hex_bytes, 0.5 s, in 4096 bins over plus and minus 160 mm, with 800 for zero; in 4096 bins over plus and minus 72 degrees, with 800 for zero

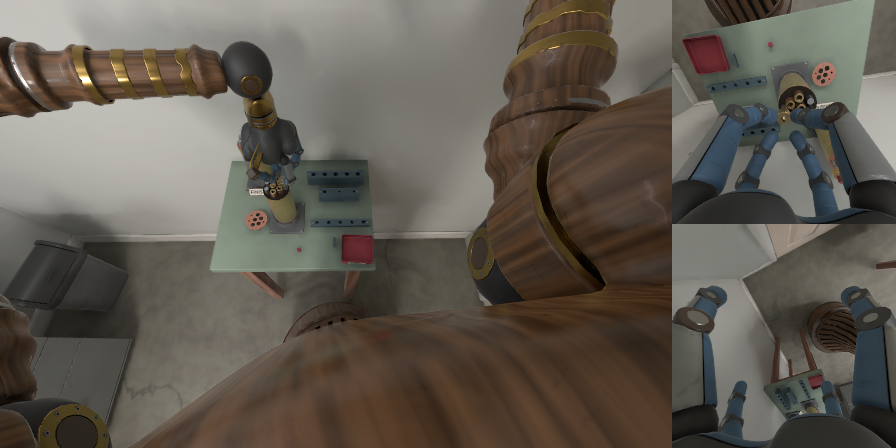R 667 401 283, 0 100 0, -93 0 -37, 195, tips 0 -110 179, 109 0 179, 0 109 179, -109 0 179. L -150 557 414, 0 100 0, -80 0 -60, 33, tips 0 26 179, 26 0 179, 0 -26 179, -26 0 179. Base. Camera 829, 0 91 43, 100 0 0

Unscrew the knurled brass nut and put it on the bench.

80080080080080080000080080080080080080080080080080080080080780490E800800800D50800800800800800800800800800800800800800800800
